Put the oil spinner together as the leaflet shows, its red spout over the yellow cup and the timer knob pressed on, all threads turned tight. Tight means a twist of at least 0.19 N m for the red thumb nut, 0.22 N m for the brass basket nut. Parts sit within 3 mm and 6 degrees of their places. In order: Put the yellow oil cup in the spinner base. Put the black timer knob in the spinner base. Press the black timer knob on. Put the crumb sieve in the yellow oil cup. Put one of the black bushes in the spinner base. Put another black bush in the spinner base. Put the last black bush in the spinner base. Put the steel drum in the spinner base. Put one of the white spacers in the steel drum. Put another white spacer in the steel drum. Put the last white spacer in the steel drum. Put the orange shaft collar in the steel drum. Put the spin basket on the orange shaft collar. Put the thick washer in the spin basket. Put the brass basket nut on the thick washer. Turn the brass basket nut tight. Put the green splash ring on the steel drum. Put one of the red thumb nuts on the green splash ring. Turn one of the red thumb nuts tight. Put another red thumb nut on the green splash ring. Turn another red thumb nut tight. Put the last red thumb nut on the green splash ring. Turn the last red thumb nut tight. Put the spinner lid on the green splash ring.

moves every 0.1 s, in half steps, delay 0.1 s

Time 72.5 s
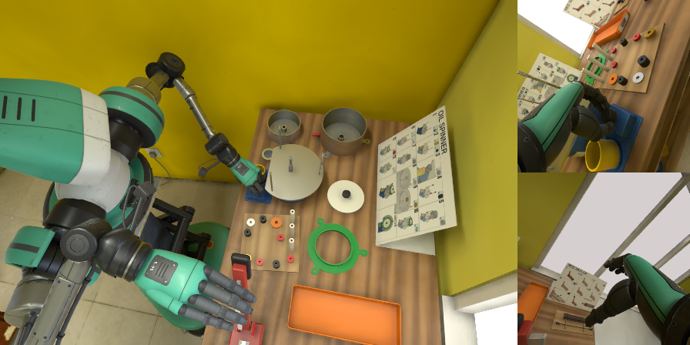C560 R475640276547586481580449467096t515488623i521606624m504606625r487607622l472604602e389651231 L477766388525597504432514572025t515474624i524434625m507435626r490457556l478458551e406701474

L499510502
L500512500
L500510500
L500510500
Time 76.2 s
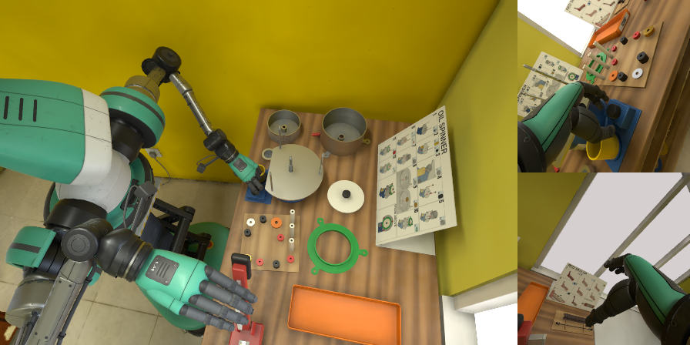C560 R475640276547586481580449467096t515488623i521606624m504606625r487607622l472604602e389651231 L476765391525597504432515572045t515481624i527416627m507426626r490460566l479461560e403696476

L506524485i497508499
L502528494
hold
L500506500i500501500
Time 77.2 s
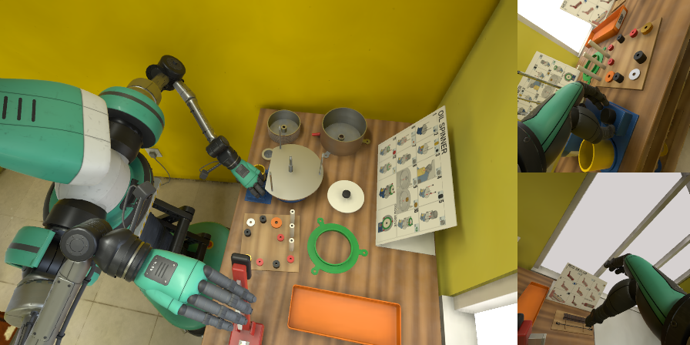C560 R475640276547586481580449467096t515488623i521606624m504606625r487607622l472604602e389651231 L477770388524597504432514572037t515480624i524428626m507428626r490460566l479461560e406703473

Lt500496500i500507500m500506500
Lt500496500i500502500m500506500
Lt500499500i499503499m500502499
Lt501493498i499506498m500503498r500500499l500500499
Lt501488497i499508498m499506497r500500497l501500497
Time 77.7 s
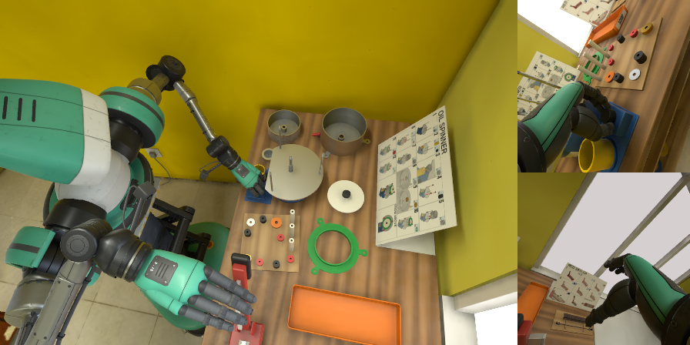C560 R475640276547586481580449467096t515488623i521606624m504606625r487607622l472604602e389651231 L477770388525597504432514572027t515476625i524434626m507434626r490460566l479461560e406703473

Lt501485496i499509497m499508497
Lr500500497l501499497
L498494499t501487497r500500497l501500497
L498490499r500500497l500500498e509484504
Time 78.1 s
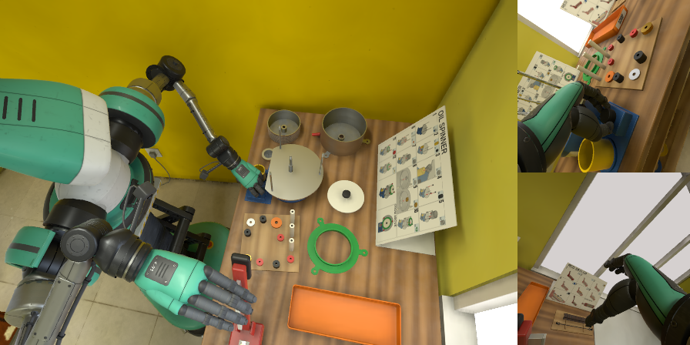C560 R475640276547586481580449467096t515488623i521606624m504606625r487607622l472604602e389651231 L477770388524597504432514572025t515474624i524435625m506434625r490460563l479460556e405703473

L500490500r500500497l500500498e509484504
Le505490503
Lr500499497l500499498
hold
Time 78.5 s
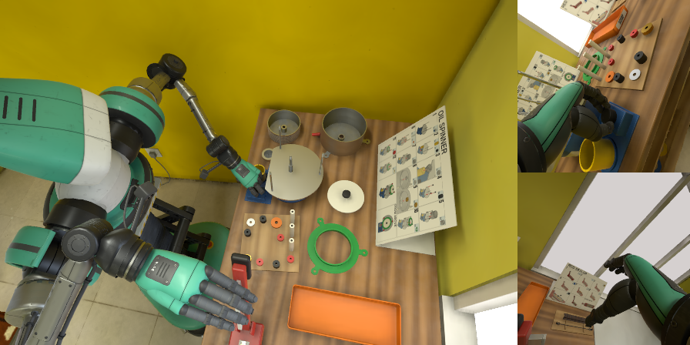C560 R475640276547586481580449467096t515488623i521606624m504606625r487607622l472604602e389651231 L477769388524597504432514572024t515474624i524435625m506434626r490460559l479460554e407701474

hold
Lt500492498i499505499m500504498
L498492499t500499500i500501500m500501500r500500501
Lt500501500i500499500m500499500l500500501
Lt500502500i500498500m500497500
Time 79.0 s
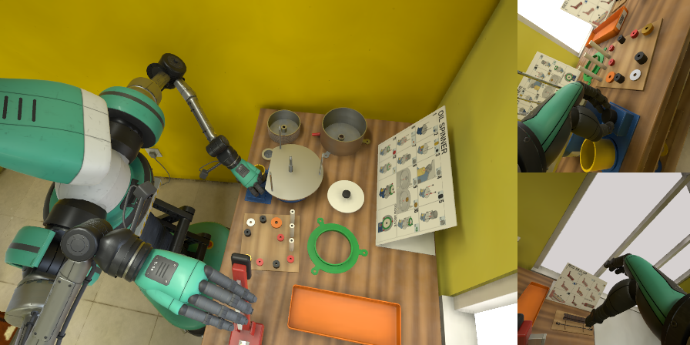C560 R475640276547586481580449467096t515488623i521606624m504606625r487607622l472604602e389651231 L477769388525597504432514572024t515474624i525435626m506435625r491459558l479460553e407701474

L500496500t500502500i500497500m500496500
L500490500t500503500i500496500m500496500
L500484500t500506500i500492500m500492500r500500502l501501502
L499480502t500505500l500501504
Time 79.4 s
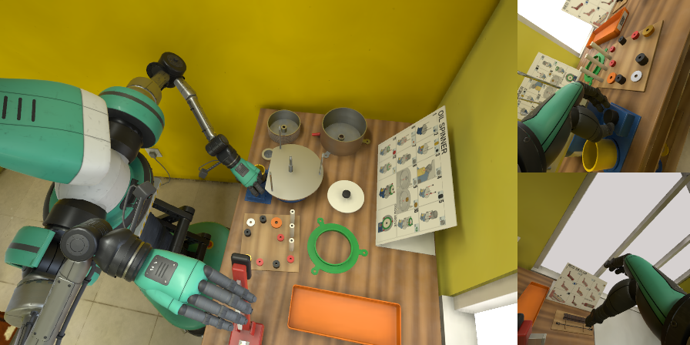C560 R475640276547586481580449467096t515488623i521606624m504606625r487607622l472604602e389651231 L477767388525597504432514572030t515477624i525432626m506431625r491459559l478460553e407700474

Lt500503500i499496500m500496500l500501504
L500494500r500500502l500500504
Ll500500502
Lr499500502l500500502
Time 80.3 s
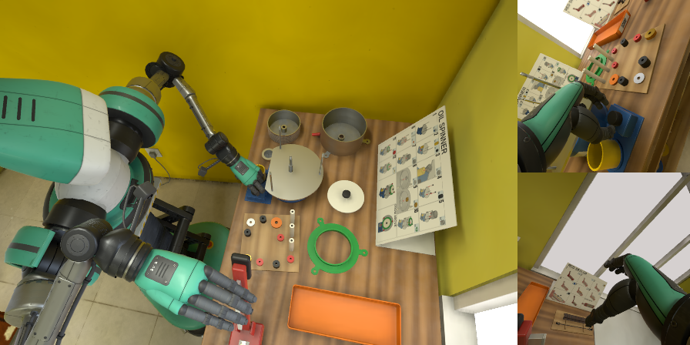C560 R475640276547586481580449467096t515488623i521606624m504606625r487607622l472604602e389651231 L477765388524597504432514572041t515481624i524425626m506425625r490459565l479461560e406700474

Le450562477
Le450562470
L502498501e449560464
Le457550466
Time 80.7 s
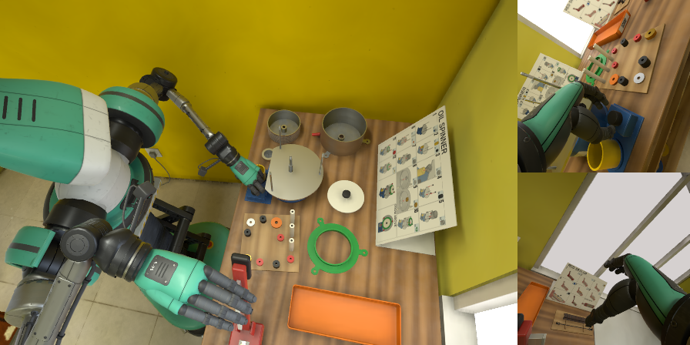C560 R475640276547586481580449467096t515488623i521606624m504606625r487607622l472604602e389651231 L476765388524597504433514573041t515481624i524425626m506425625r490459565l479461560e396712470

L499500502
hold
hold
hold
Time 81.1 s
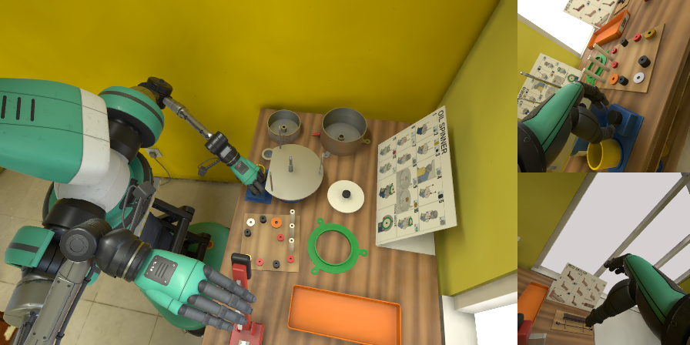C560 R475640276547586481580449467096t515488623i521606624m504606625r487607622l472604602e388651231 L476765388524597504433514573041t515481624i524425626m506425625r490459565l479461560e390718465

hold
L498494506500494500500t500503500i500497500m500497500
L498486516499488502500t500508500i500492500m500492500
L498478531497478503500t500511500i500489500m500489500
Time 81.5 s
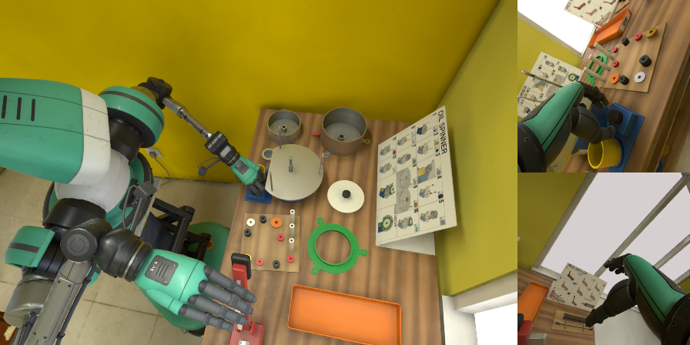C560 R475640276547586481580449467096t515488623i521606624m504606625r487607622l472604602e389651231 L476764389524597505431514571044t515483624i524424626m506423625r490459565l479461560e390718465

L499474545495470503500t500509500i500491500
L502476556495464505500m500495500
L506478564495462505500
L512482565495462505500
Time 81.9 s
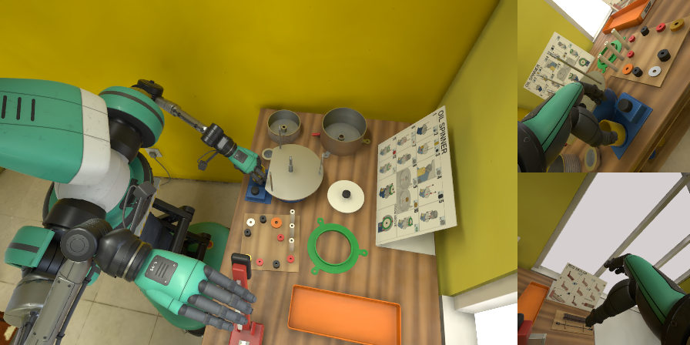C560 R475640276547586481580449467096t515488623i521606624m504606625r487607622l472604602e388651231 L476759398520598505417514554065t515493624i524413626m506413625r490459566l479461560e382719464

L514486566495462505500
L516490566495460505500
L518490567495460505500
L520492567497462505500
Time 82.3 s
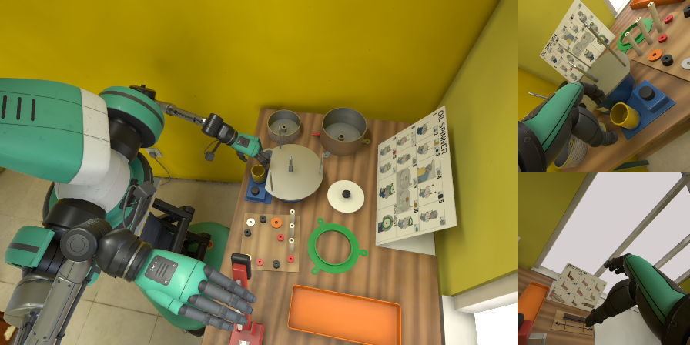C560 R475640276547586481580449467096t515488623i521606624m504606625r487607622l472604602e388651231 L478757412515599506405513529065t515493624i524413626m506413625r490459566l479461560e375721460

L520494565497462505500
L522496566495462505500
L524496564495462505500
L527500563495462505500
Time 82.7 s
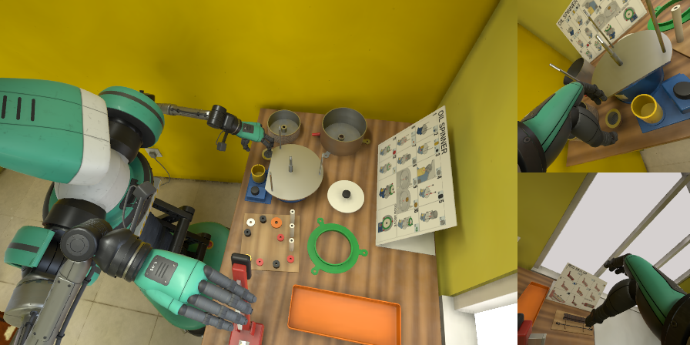C560 R475640276547586481580449467096t515488623i521606624m504606625r487607622l472604602e388651231 L482756425510599505401510503065t515493624i524413626m506413625r490459566l479461560e375724457

L530504560497462505500
L532512552497462503500e535518493
L532522537495460503500e537520491
L526534513495460505500e538526481
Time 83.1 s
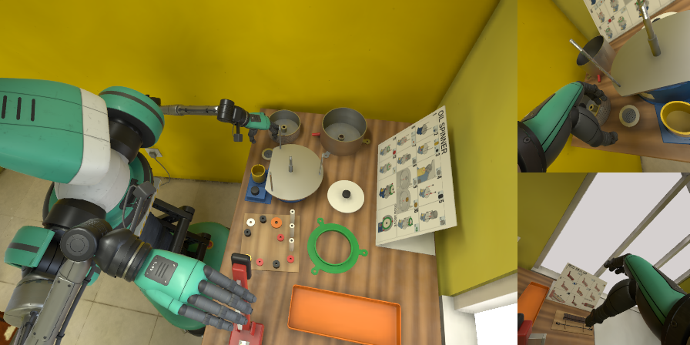C560 R475640276547586481580449467096t515488623i521606624m504606625r487607622l472604602e388651231 L488758437505600503403506476065t515493624i524413626m506413625r490459566l479461560e380728455

L517542490495462505500
L508548471497466505500
L501548465497468503500
L497536472498476501500
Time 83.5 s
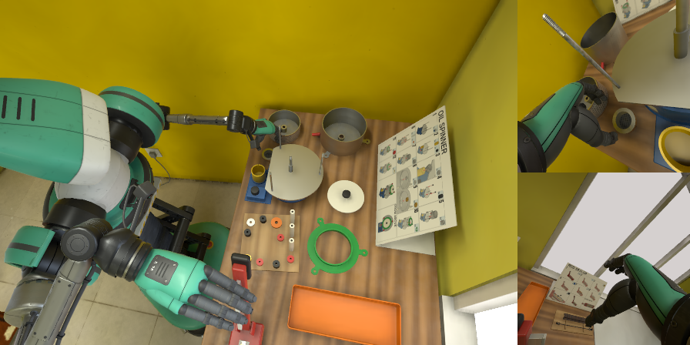C560 R475640276547586481580449467096t515488623i521606624m504606625r487607622l472604602e389651231 L491767434501600500412501452065t515493624i524413626m506413625r490459566l479461560e387734450

L496522482498486501500
L498512493
hold
L500500500
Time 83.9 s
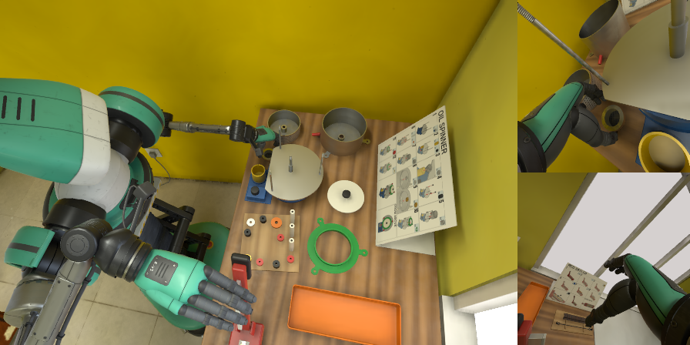C560 R475640276547586481580449467096t515488623i521606624m504606625r487607622l472604602e389651231 L490771431500600498417499444065t515493624i524413626m506413625r490459566l479461560e389738445

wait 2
L500512500
L500524500
L498532499
L500530500
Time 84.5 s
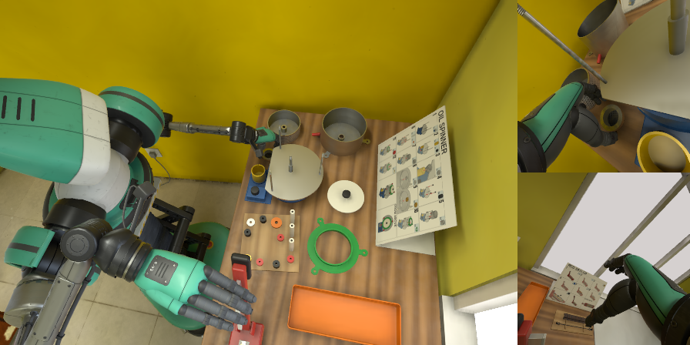C560 R475640276547586481580449467096t515488623i521606624m504606625r487607622l472604602e389651231 L490773431500600499417499444065t515493624i524413626m506413625r490459566l479461560e388738445

L500518500
L500506500
hold
hold
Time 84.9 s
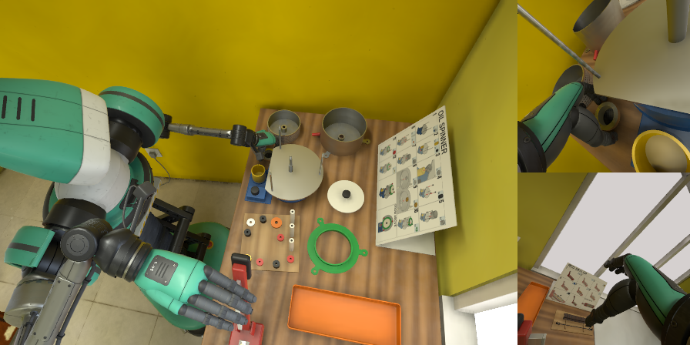C560 R475640276547586481580449467096t515488623i521606624m504606625r487607622l472604602e389651231 L490777431500600498417499444065t515493624i524413626m506413625r490459566l479461560e388738444

Lt500494500i500504500m500505500
hold
Lt500494500i500504500m500505500
Lt500496500i500504500m500505500
Lt500496500i500505500m500505500
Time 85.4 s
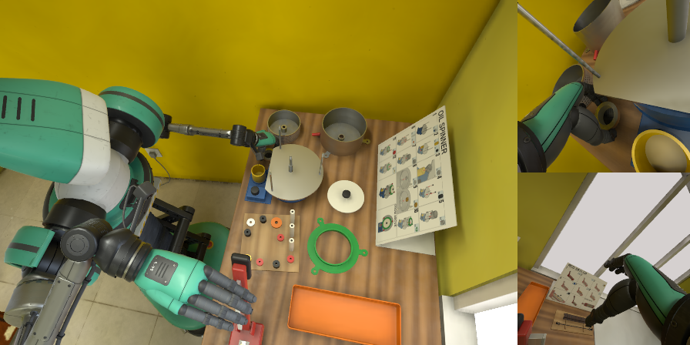C560 R475640276547586481580449467096t515488623i521606624m504606625r487607622l472604602e389651231 L490777431500600498417499444055t515487624i524417626m506418625r490459566l479461560e388738444

Lt500496500i500505500m500505500
Lt500501500i500501500m501500500
Lt500494499i500502499m500502499l500500499
Lt501486498i500505499m500505498r500500497l500500497
Lt501481497i499508499m500509498
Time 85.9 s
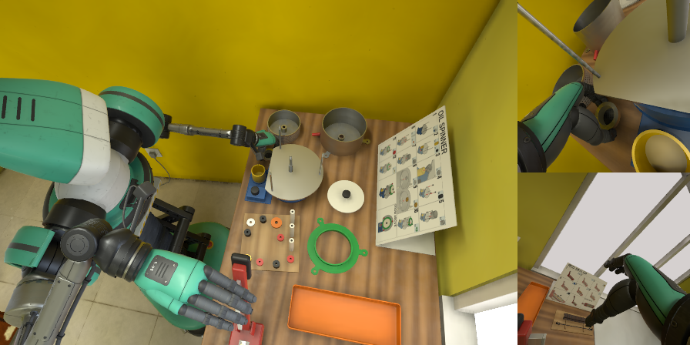C560 R475640276547586481580449467096t515488623i521606624m504606625r487607622l472604602e389651231 L490777431500600498417499444051t515487624i524421625m506421625r490459566l479461559e388738444

L500494500r500500497l501500497
L500486500i499510499m500510498r500500497l501499498
L500478500l501499498
L500474500r500500497l500499498
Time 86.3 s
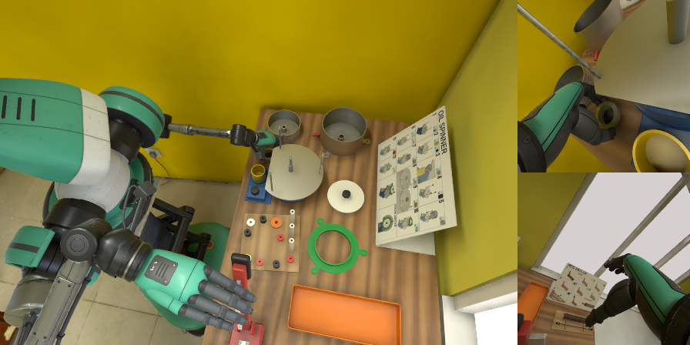C560 R475640276547586481580449467096t515488623i521606624m504606625r487607622l472604602e389651231 L490776431500600498417499444048t515485624i524421625m506422625r490460562l479461556e388738444

L500478500
Lt501482497i499509499r500499497l500500498
hold
Lr500499498l500499498
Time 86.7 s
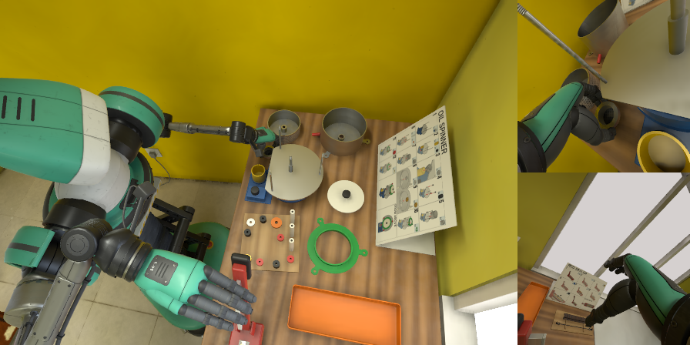C560 R475640276547586481580449467096t515488623i521606624m504606625r487607622l472604602e389651231 L490772431500600498417499444048t515485624i524421625m506422625r490459559l479460553e388738444

hold
L500498500
L500494500500504500500r500499499l500499499e499494512
L498488501501512498500
L497480503500522500500
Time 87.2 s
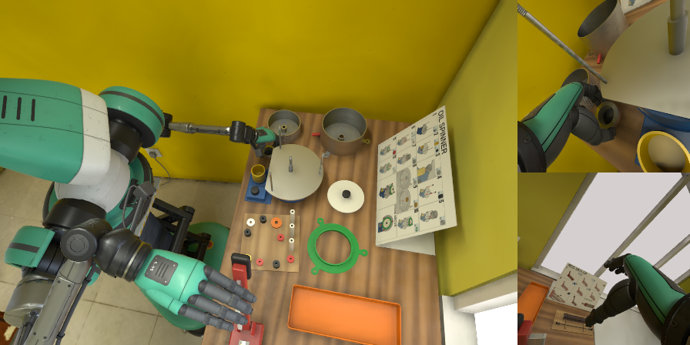C560 R475640276547586481580449467096t515488623i521606624m504606625r487607622l472604602e389651231 L490772431500600498417499445048t515485624i524421625m506422625r490458557l478458551e389738445

L495472505500530500500
L492468506500534500500
L492466506500538500500
L490466506500538500500
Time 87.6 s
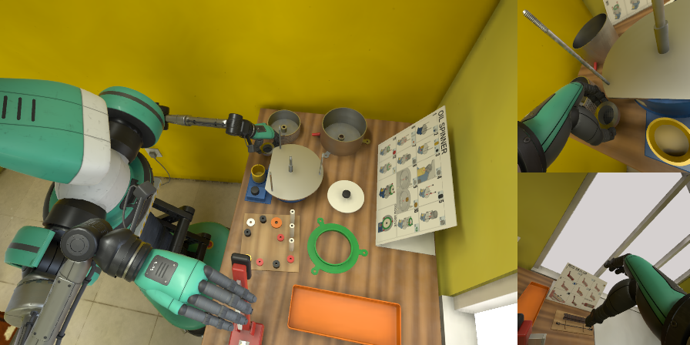C560 R475640276547586481580449467096t515488623i521606624m504606625r487607622l472604602e389651231 L489767432500600499408500461048t515485624i524421625m506422625r490458556l478458551e386733451

L489464503500538500500
L487466503500538500500
L485466500498538499500
L484468498498538499500
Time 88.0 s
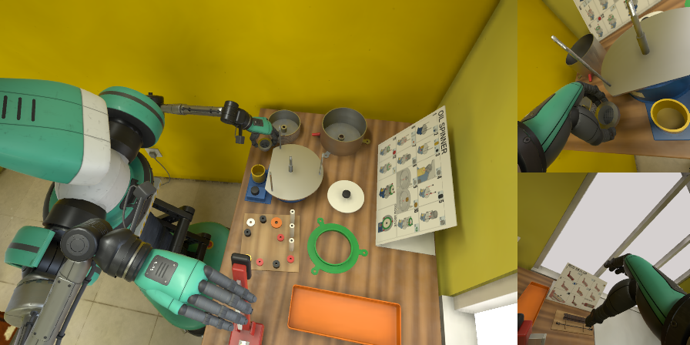C560 R475640276547586481580449467096t515488623i521606624m504606625r487607622l472604602e389651231 L487760433501600499401500487048t515485624i524421625m506422625r490458556l478458551e383727457

L483468495500538500500
L482472491500538500500
L480476489500538500500
L479478484499538502500
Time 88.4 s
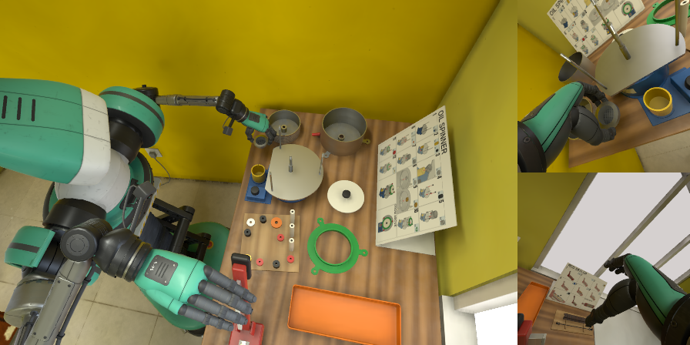C560 R475640276547586481580449467096t515488623i521606624m504606625r487607622l472604602e389651231 L483754432501600499401501514048t515485624i524421625m506422625r490458556l478458551e379721461

L478480480499538502500
L479486476500538500500
L482492473500538500500
L485498469500538500500
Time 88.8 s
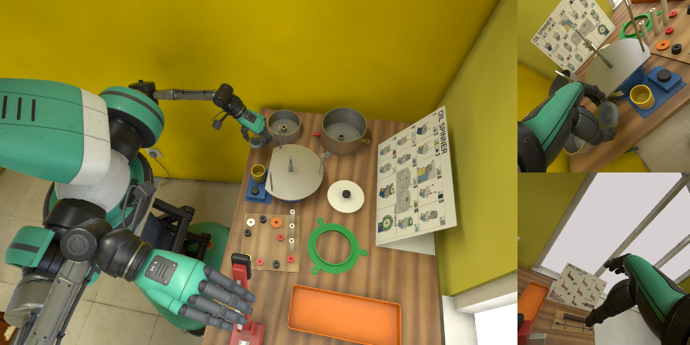C560 R475640276547586481580449467096t515488623i521606624m504606625r487607622l472604602e389651231 L479750428501600499408501540048t515485624i524421625m506422625r490458556l478458551e378718464

L490502466498538501500
L493504465498538501500
L497506466500538500500
L500510469500538500500
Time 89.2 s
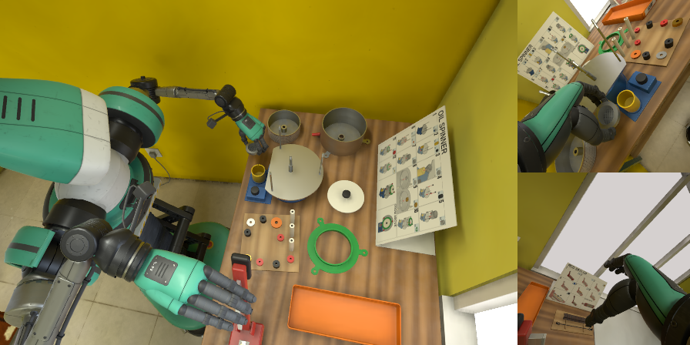C560 R475640276547586481580449467096t515488623i521606624m504606625r487607622l472604602e389651231 L477750421500600498423501563048t515485624i524421625m506422625r490458556l478458551e381716466

L502512468500538500500
L504514468500538500500
L506514469500538500500e548480515
L508518469498538499500e552478514
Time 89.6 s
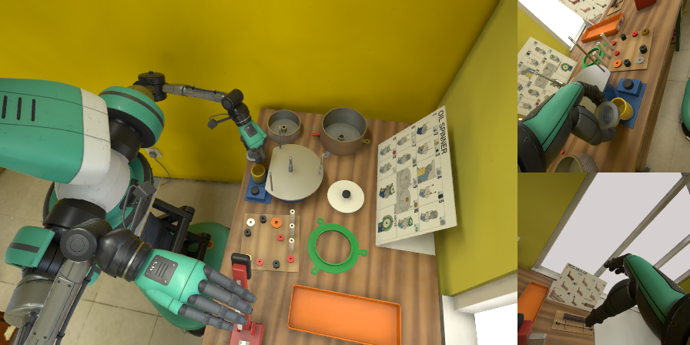C560 R475640276547586481580449467096t515488623i521606624m504606625r487607622l472604602e389651231 L477752414501600499442501582048t515485624i524421625m506422625r490458556l478458551e389713469

L510518471498536499500t502482497r499499500
L510522478500534500500
L509524482500530500500
L505524489500522500500
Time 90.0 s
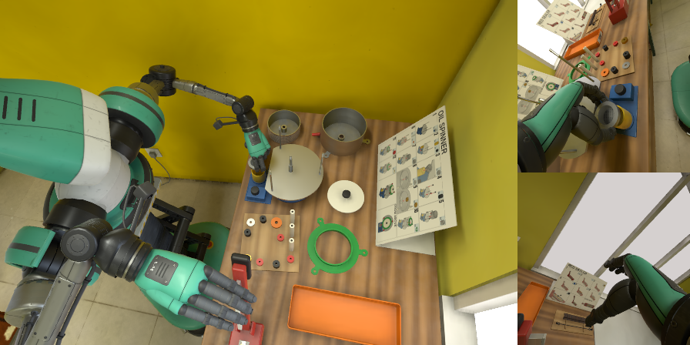C560 R475640276547586481580449467096t515488623i521606624m504606625r487607622l472604602e389651231 L480756409501600499465501594048t516485624i524421625m506422625r490457556l478458551e400709472

L503518495498512499500
hold
L500502500
hold
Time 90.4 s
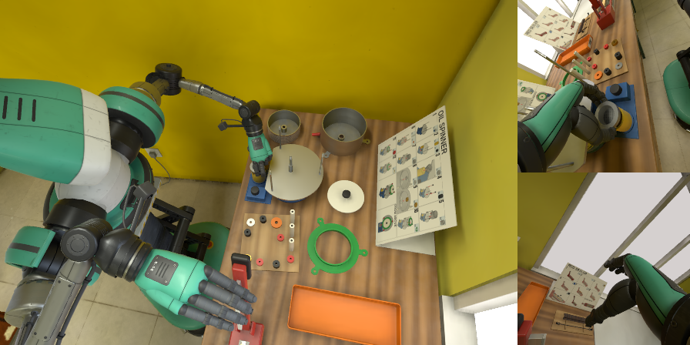C560 R475640276547586481580449467096t515488623i521606624m504606625r487607622l472604602e389651231 L481760407500600499475502597048t516485624i524421625m506422625r489457556l478458551e404708471

hold
hold
L500502500
L501504498502500501500
L501508498
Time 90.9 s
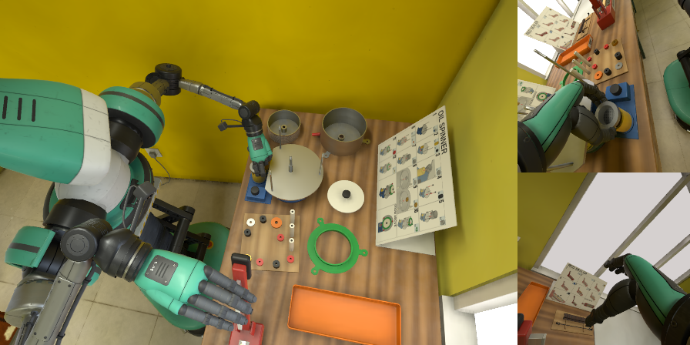C560 R475640276547586481580449467096t515488623i521606624m504606625r487607622l472604602e389651231 L480760407500600498475502597048t516485624i524421625m506422625r489457556l478458551e404708471

L500510500
L500510500
L500510500
L500510500
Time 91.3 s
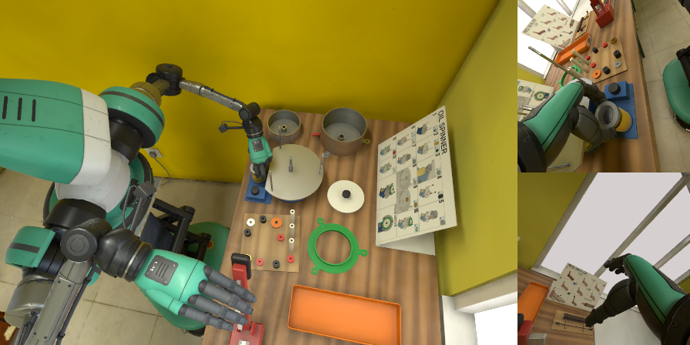C560 R475640276547586481580449467096t515488623i521606624m504606625r487607622l472604602e389651231 L481762407500600499475501597048t516485624i524421625m506422625r489457556l478458551e404708471

L500510500
L500510500
L500510500
L500508500
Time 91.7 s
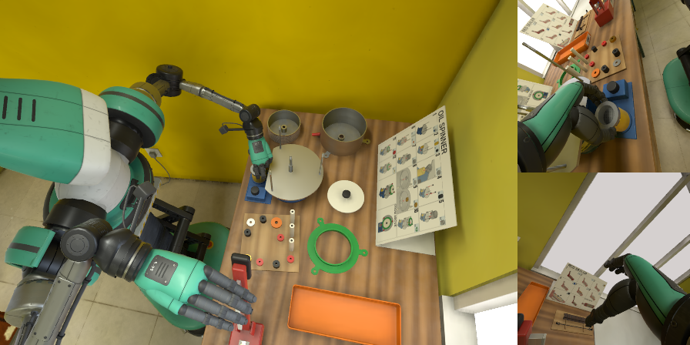C560 R475640276547586481580449467096t515488623i521606624m504606625r487607622l472604602e389651231 L481765407500600499475501597048t516485624i524421625m506422625r489457556l478458551e404709471

hold
hold
L500500500499500502500t500486498i499507499m500506499
L500498500t500495500i500502500m500502500
Lt500501500i500499500m500499500
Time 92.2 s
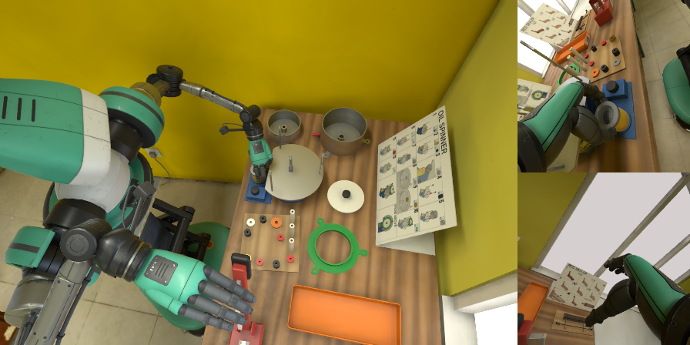C560 R475640276547586481580449467096t515488623i521606624m504606625r487607622l472604602e389651231 L481765407500600499475501597049t516485624i524421625m506422625r489457556l478458551e404709471

Lt500501500i500499500m500499500
L500492500t500501500i500498500m500498500
L500484500t500502500i500498500m500498500
L500474500t500505500i500495500m500494500r500501501l500501501
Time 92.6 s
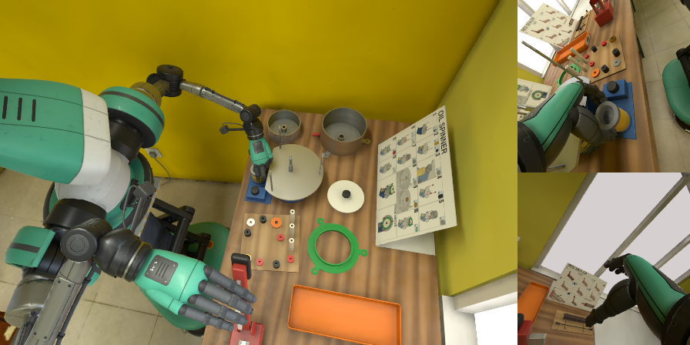C560 R475640276547586481580449467096t515488623i521606624m504606625r487607622l472604602e389651231 L481764407500600499475501597053t516487624i524419625m506420625r489457556l478458551e405709471

L500472500t500506500i500494500m500494500r500500503l501502504
L500480500i500496500r500502505l500501503
Lm500498500r500501503l501502505
Lr501503504l500500503
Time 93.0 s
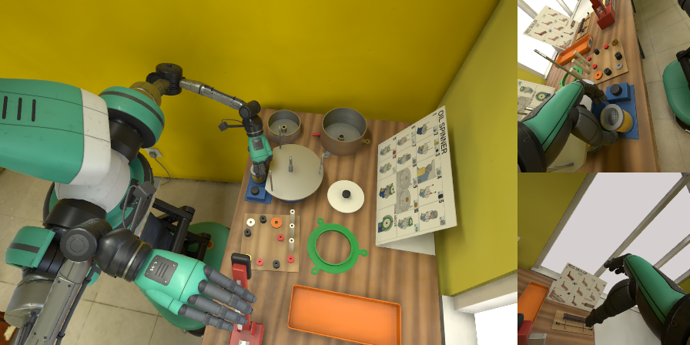C560 R475640276547586481580449467096t515488623i521606624m504606625r487607622l472604602e389651231 L481760407500600499475501597064t516493624i524414625m506414625r490458560l478459554e405708471

Lt499500500r501502504l500500503
Ll500500502
Lr500499503l501501503
L497498495l501501502 B500503500
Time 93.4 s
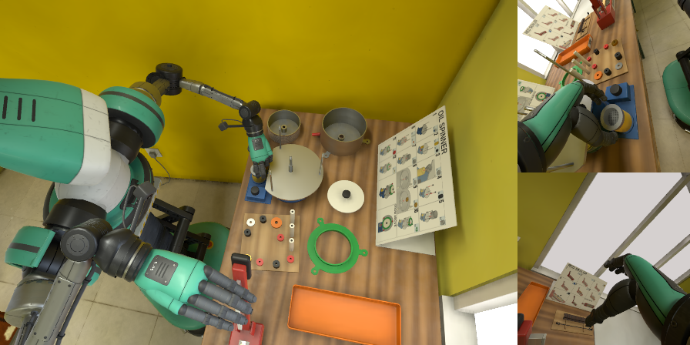C560 R475640276547586481580449467096t515488623i521606624m504606625r487607622l472604602e389651231 L481760407499600499475501597065t515493624i524414625m506413625r491461564l478460558e405708471

L495498488 B501506500
L494500484 B501509500
L494502482 B501511500
L493500478 B501514499
